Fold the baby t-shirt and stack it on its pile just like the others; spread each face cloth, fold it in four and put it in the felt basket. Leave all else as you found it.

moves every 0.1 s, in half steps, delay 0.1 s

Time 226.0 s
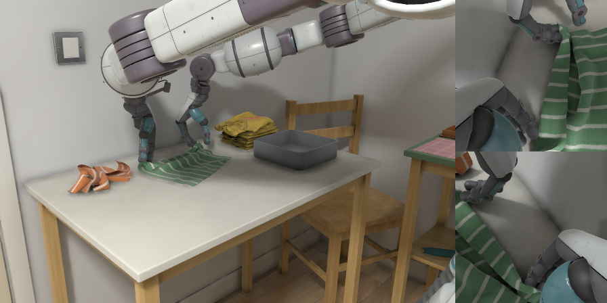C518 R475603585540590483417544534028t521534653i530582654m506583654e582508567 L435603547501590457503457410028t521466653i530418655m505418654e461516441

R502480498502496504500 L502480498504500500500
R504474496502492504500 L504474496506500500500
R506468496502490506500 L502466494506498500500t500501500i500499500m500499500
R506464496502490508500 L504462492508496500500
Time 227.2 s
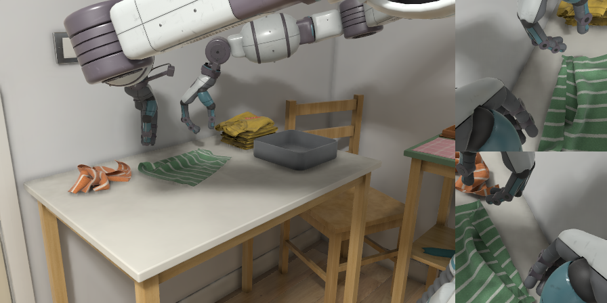C518 R478590582526597497404526512032t521532653i530584654m506584654e599502573 L440590542502597474509474404031t521468653i530416655m505416654e449514419

R518502490500478512500 L534502475512494500500
R522502488500476512500 L537502471512492502500
R524506486498476512500 L541504469512490502500
R524502488498476514500 L545504467512492500500e489514442
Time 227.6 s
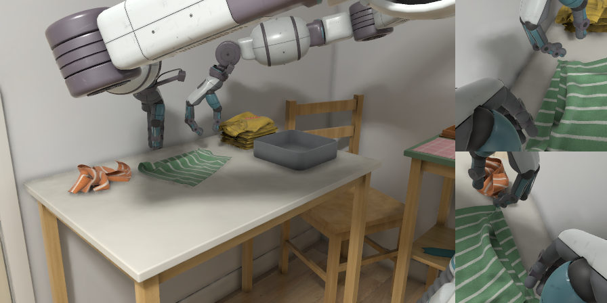C518 R482590579517598501402517496032t521532653i530584654m506584655e608504574 L448590537502599483515483403031t521468653i530416655m505416654e446518408

R526506488498476512500 L547506465512492500500e491514442
R526508486498476512500 L549508463512490502500e495518444
R526506488496476512500 L549506465512490502500
R526508488496476512500 L547508465512492502500
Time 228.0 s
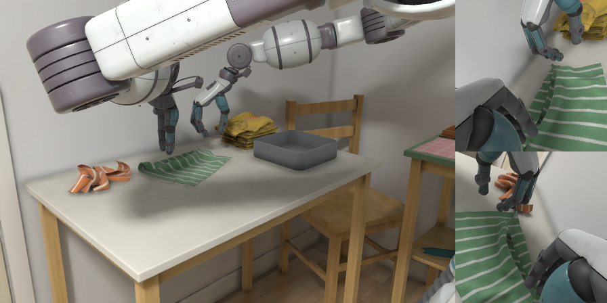C518 R487591577508600503403508478032t521532653i530584654m506584655e617506574 L458592530501600493522493403031t521468653i530416655m505416654e445521396

R524510490496478510500 L545508467510492502500
R522510488496480508500 L543510469508492502500
R520510490496484508500 L539510471508494502500
R518510492496486506500 L536512475506496502500e505516472
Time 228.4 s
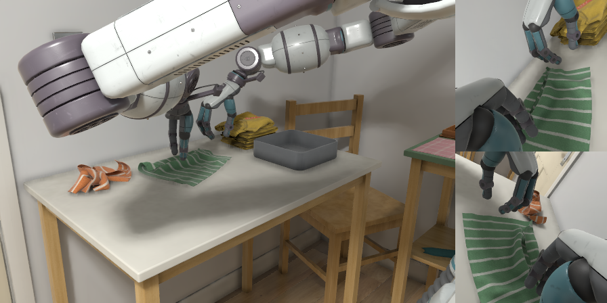C518 R492593574500600501407501464032t521532653i530584654m506584655e623509573 L468593523500600500528500404031t521468653i530416655m505416654e447527387

R514510492496488504500 L528510479504496500500
R510510494498492502500 L520510486502498500500
R508514496 L516516490502498500500
R504516496 L510518494
